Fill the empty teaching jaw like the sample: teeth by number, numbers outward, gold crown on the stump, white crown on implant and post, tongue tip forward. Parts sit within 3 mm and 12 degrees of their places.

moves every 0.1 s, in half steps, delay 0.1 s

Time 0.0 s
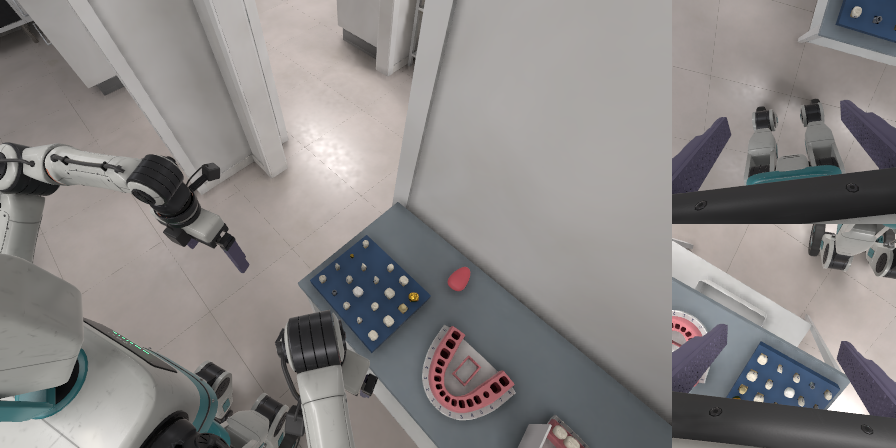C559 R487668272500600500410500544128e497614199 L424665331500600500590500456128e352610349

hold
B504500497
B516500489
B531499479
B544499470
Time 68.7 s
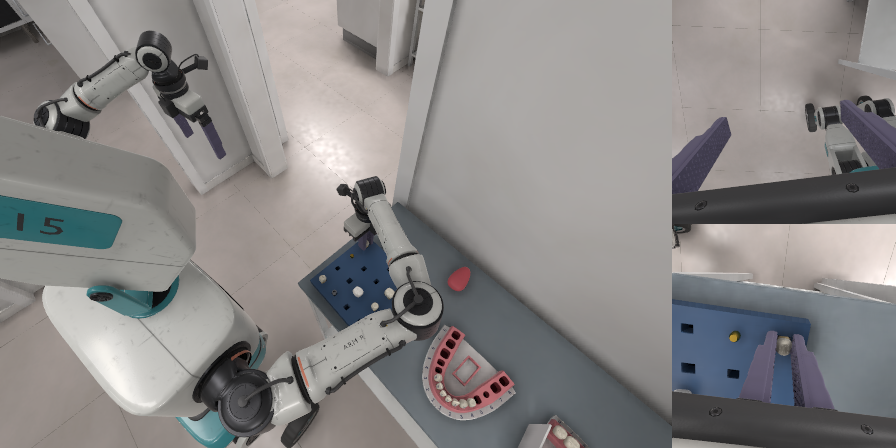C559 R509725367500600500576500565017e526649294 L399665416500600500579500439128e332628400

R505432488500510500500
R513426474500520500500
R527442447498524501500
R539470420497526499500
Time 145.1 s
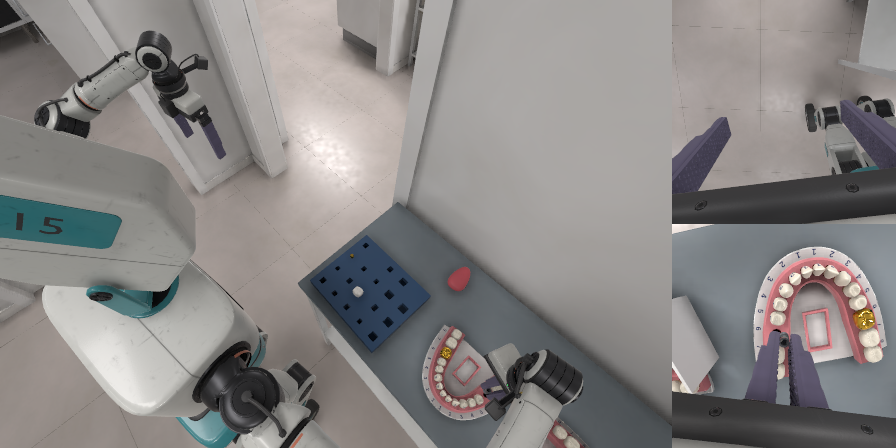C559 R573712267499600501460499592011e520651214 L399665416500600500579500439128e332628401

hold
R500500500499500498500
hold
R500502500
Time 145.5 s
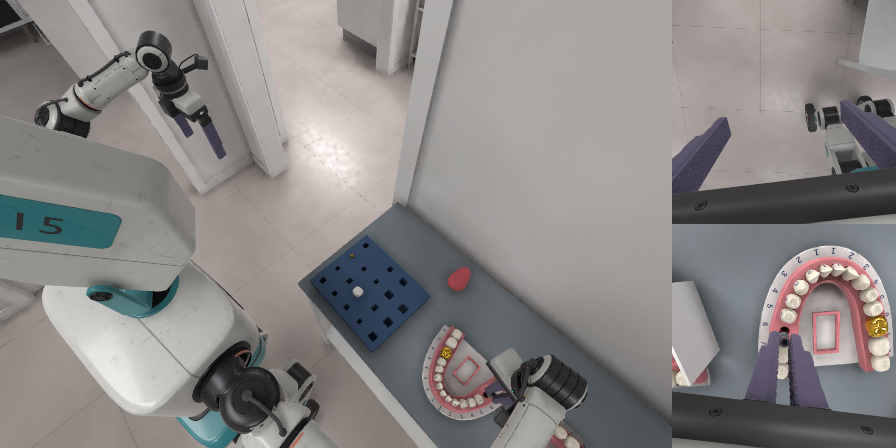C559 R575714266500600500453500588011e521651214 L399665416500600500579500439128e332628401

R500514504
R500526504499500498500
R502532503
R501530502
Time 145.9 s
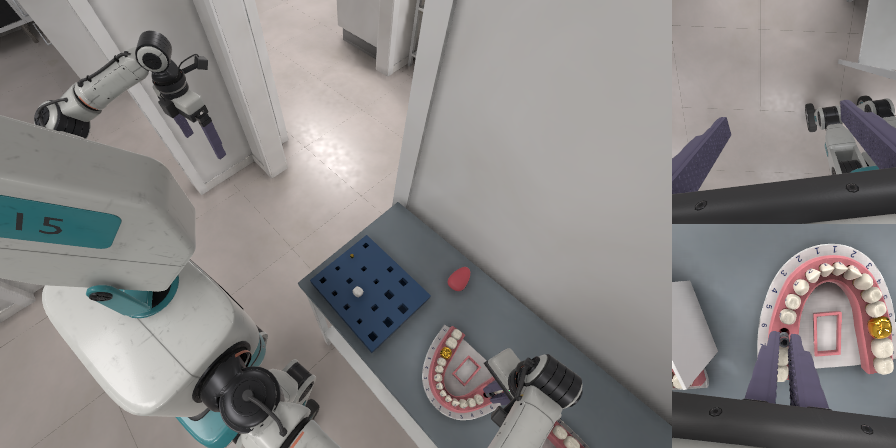C559 R575717266500600500453500588011e521651214 L399665416500600500579500439128e332628401

R500528500
R500524500
R500520500
R500514500
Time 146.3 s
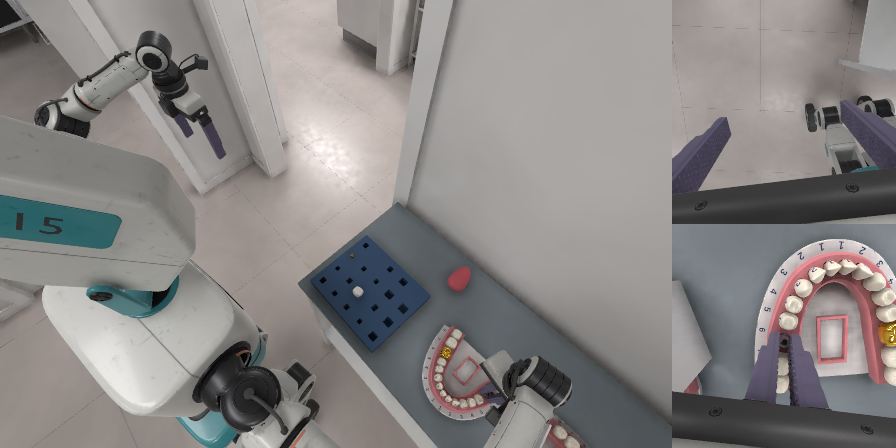C559 R575723266500600500453501588011e521651214 L399665416500600500579500439128e332628401

R500508500
R500504500
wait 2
R500500500
hold
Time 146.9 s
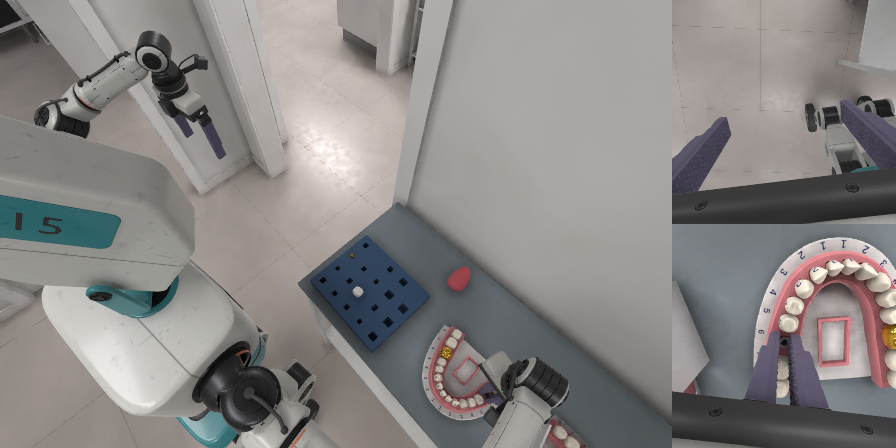C559 R575724266500600500453500588011e521651214 L399665416500600500579500439128e332628401

hold
hold
R500500500500500500511
hold
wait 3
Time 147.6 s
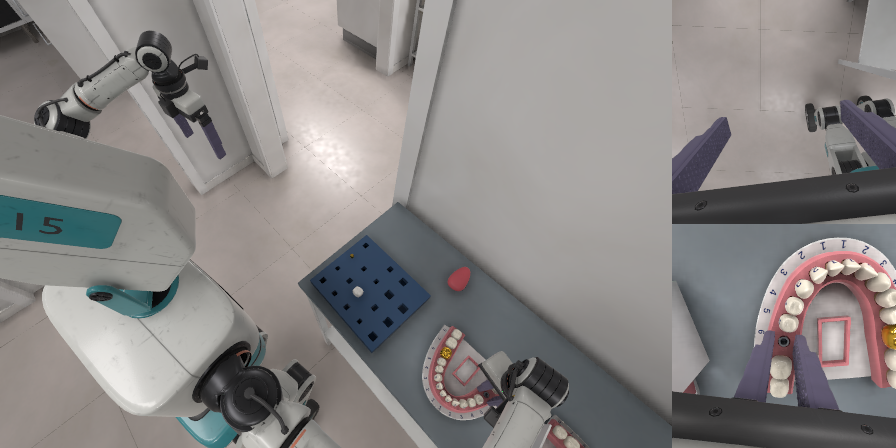C559 R575724266500600500453500588022e521651214 L399665416500600500579500439128e332628401

hold
R500492500
R500472500
R492456509500506500500
R470456536500520500500
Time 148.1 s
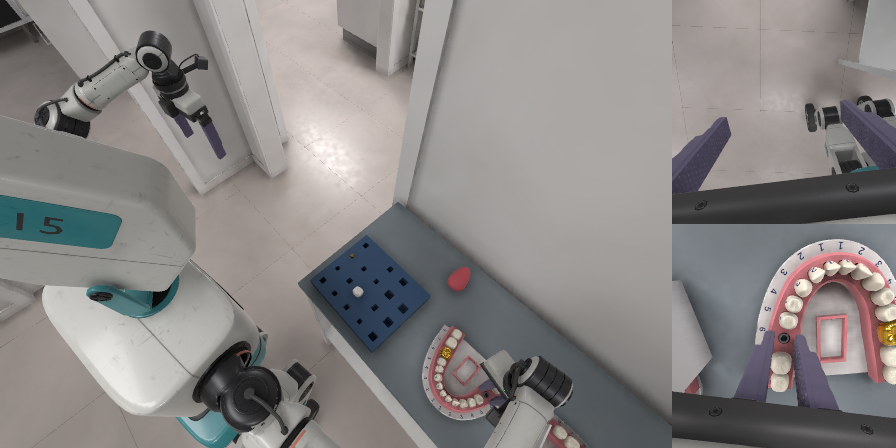C559 R575720266501600500453500588022e521651214 L399665416500600500579500439128e332628401

R450466561500530500500
R437482576501532502500
R432496581501530502497
R430502582499530503500
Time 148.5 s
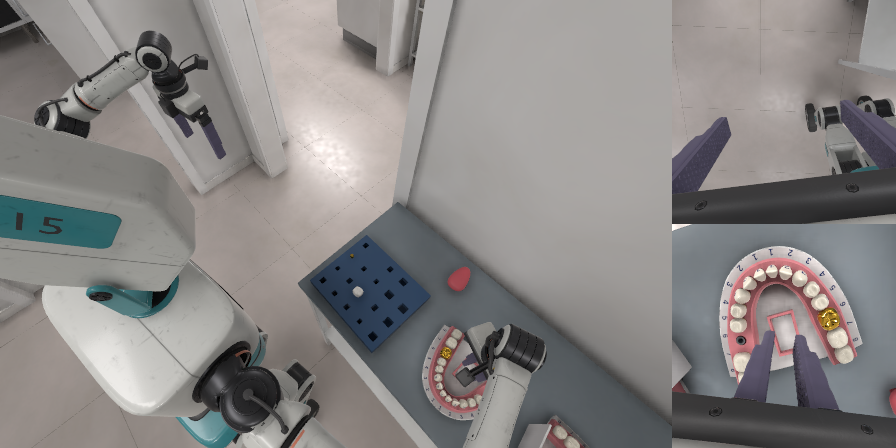C559 R563714280501600500473500596022e522651216 L399665416500600500579500439128e332628401

R430500582499532503500
R430500582501532502500
R430500582501532502500
R430500582501532502500e526502561
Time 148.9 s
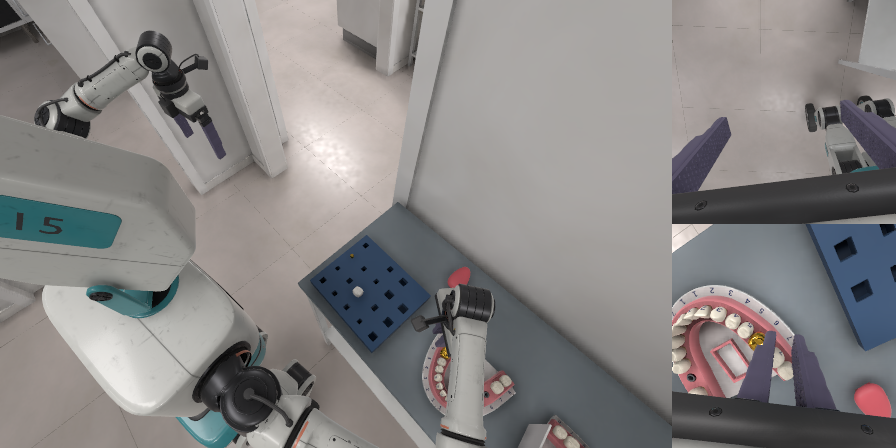C559 R548714298500600500497500600019e527653225 L399665416500600500579500439128e332628401

R431500584500532500500
R431500584500532500500
R430500582501532502500
R430500582501532502500
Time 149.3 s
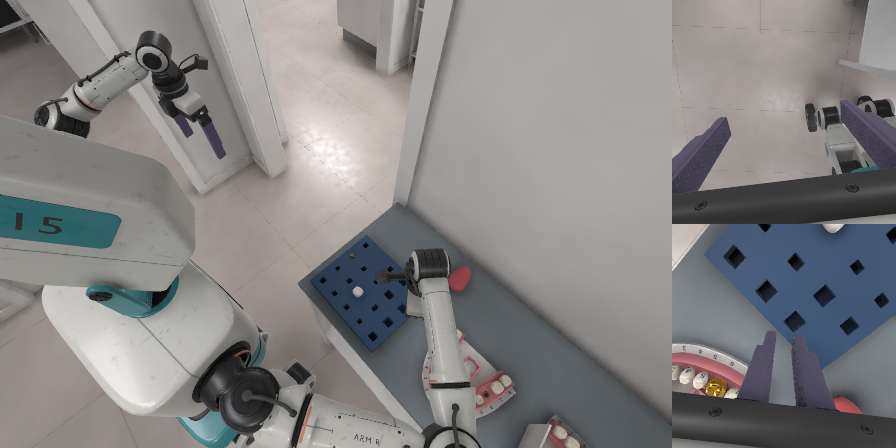C559 R532714317500600499521501598019e533654240 L399665416500600500579500439128e332628401

R430500582501532502500
R430500582503532501500e503502589
R433500583502532499500e498496592
R432500581500532500500
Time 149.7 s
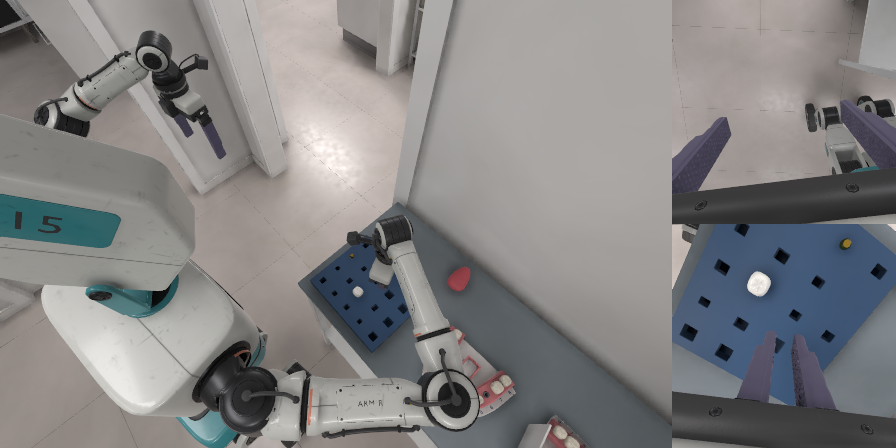C559 R517714335500600500544500590019e535655260 L399665416500600500579500439128e332628401

R432502581501532502500
R437502576503532501500
R447506561502532499500
R462510545500532500500
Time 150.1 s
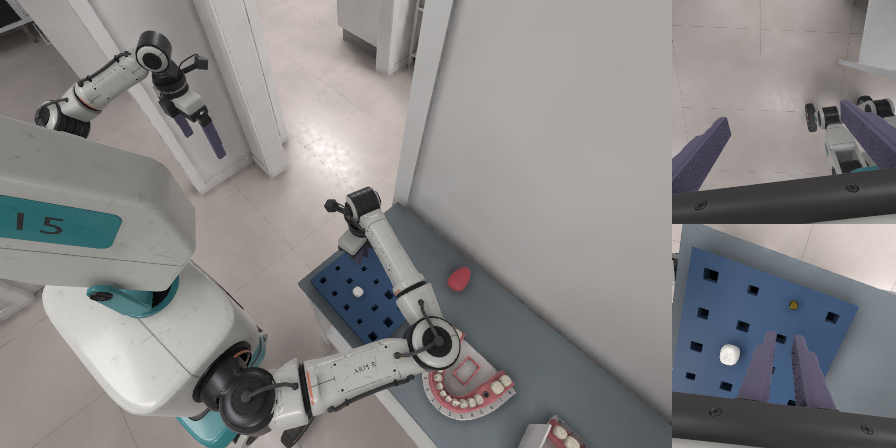C559 R503715352500600500565500576019e531656281 L399665416500600500579500439128e332628401

R475512528501526502500
R489506513503514501500
hold
R500500500
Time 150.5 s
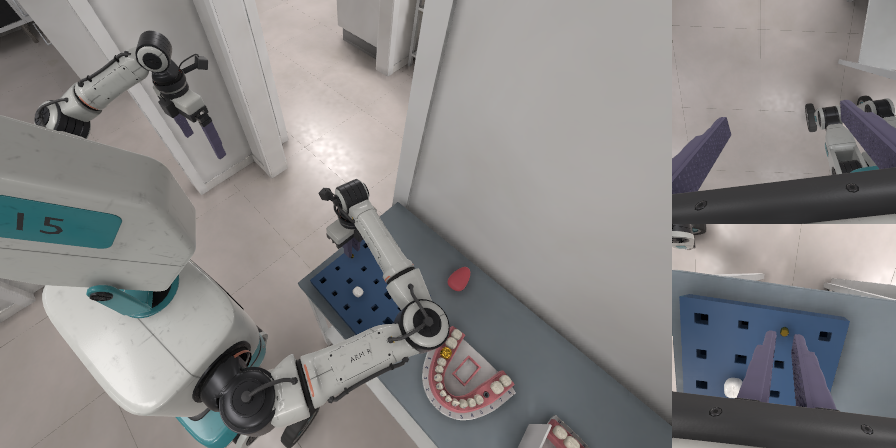C559 R498716358500600500576500565019e528657289 L399665416500600500579500439128e332628401

hold
R500508500
R500524500
R500536500
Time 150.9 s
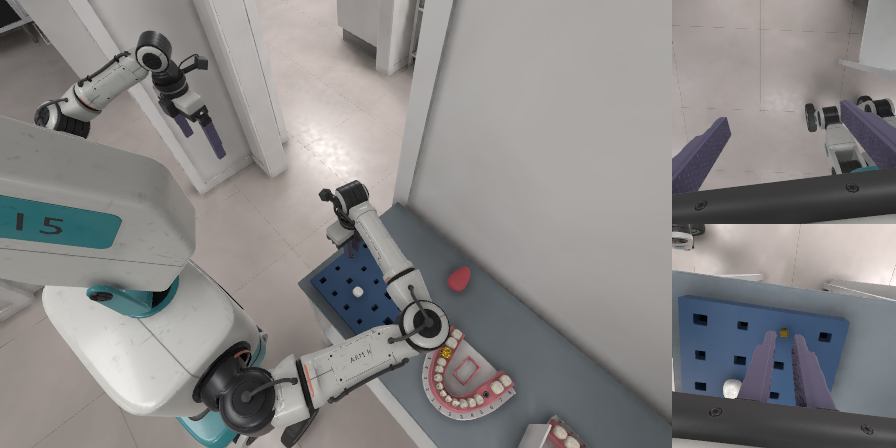C559 R498718358500600500576500565019e528657289 L399665416500600500579500439128e332628401

R500538500
R500532500
R500522500
R500512500
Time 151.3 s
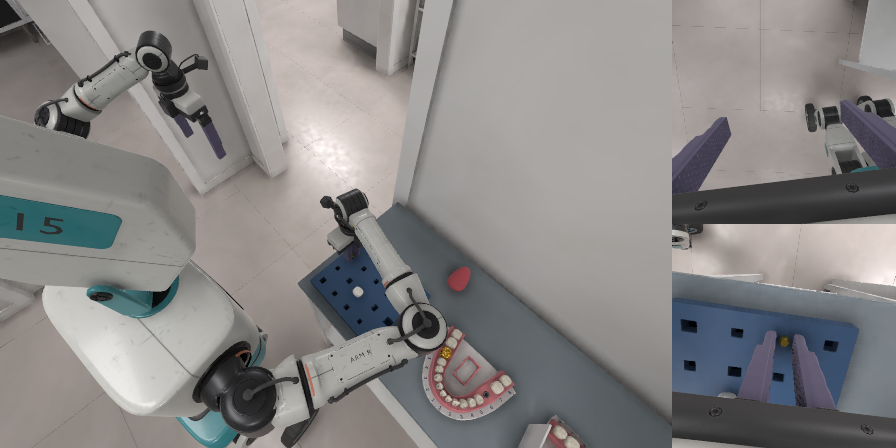C559 R498725358500600500576500565019e528661288 L399665416500600500579500439128e332628401

R500506500
hold
R500500500500500500489
hold
hold
